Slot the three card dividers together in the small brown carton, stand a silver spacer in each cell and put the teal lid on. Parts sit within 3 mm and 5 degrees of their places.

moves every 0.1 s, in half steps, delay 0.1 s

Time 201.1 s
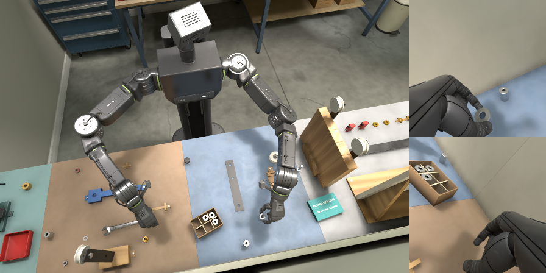C562 R432754288503600500554498416015t513520605i513559606m505537562r492534555l482533550e375696368 L544748288458590494487501599011t514478605i513445605m506462554r492465548l482465543e574721387

R349502492499546504500e460494540 L371502509500550506500
R351502492498544506500 L379504510500548506500
R350500490498544506500 L401504508498538506500
R352498491498544506500 L429504507499528504500
R351498492499546504500 L460502506499516502500
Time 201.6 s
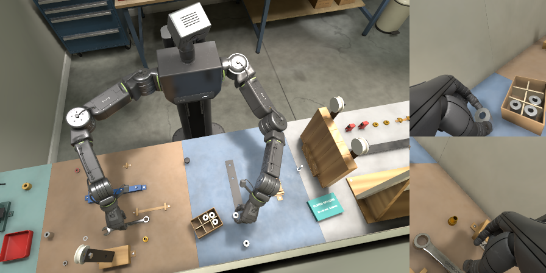C562 R401754285501600499525498403015t513520605i513559606m505537562r492534555l482533550e366696377 L518749290455589509521501598011t514478605i513445605m506462554r492465548l482465543e563723380

R351498492497546503500
R351500492497546503500e493500510
R352500491498544506500
R358502490498544506500 L501498503
R368504492498540506500
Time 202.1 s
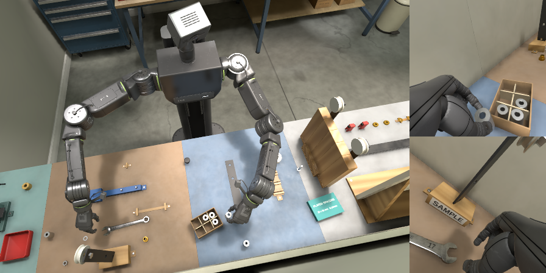C562 R371755283498600498494498400015t513520605i513559606m505537562r492534555l482533550e362696381 L513749290455588512528501596011t514478605i513445605m506462554r492465548l482465543e560723379

R395502494499532504500
R423500497499524504500
R458498499
R481498500
hold
